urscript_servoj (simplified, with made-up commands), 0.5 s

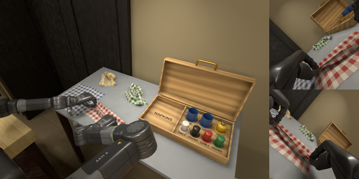R joints 92 16 -119 115 -164 95 -63, 491 -33 36, 48 -10 -87, 88 -4 48, 0, tips 15 36 125, 23 48 125, 6 48 126, -10 43 56, -22 42 51. L joints 49 52 -63 111 12 -42 55, 560 176 34, 46 -10 -88, -82 31 -47, 0, tips 16 -36 125, 23 -49 125, 8 -49 126, -10 -43 56, -22 -42 51. Torso joints 278. Base. Camera 93 -440 724, 66 43 -62, 54 -84 -1
right: servoj([1.6058, 0.2742, -2.0691, 2.0070, -2.8657, 1.6638, -1.1015])
right: rq_move(255)
right: set_thumb([0.015, 0.036, 0.125])
right: set_index([0.023, 0.048, 0.125])
right: set_middle([0.006, 0.048, 0.126])
right: set_ring([-0.010, 0.043, 0.056])
right: set_little([-0.022, 0.042, 0.051])
left: servoj([0.8613, 0.9055, -1.0937, 1.9315, 0.2162, -0.7375, 0.9529])
left: rq_move(255)
left: set_thumb([0.016, -0.036, 0.125])
left: set_index([0.023, -0.049, 0.125])
left: set_middle([0.008, -0.049, 0.126])
left: set_ring([-0.010, -0.043, 0.056])
left: set_little([-0.022, -0.042, 0.051])
set_torso([0.278])
set_base([0.000, 0.000, 0.0000])

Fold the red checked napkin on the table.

right: servoj([1.6242, 0.2320, -2.1295, 2.0036, -2.8587, 1.6848, -1.0305])
right: rq_move(254)
right: set_thumb([0.017, 0.059, 0.116])
right: set_index([0.020, 0.039, 0.121])
right: set_middle([0.005, 0.037, 0.120])
right: set_little([-0.021, 0.041, 0.051])
left: servoj([0.8162, 0.9082, -1.0784, 1.9377, 0.1415, -0.7153, 0.9827])
left: set_thumb([0.017, -0.055, 0.119])
left: set_index([0.021, -0.042, 0.123])
left: set_middle([0.005, -0.040, 0.121])
left: set_ring([-0.011, -0.042, 0.057])
left: set_little([-0.021, -0.042, 0.051])
set_torso([0.277])
